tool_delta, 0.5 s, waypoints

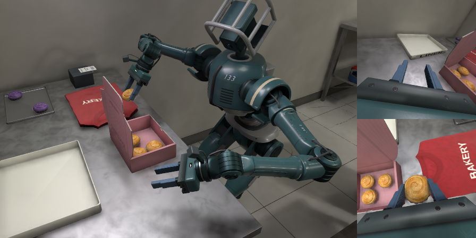R -211 600 1098, -49 83 -27, -52 -3 85, 57. L -55 593 589, -94 33 10, 10 -1 99, 45. Base. Camera 1596, 0 55 83, 100 -1 0

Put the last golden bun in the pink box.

R500500500500500500499 L500500500500500500500 B499503498
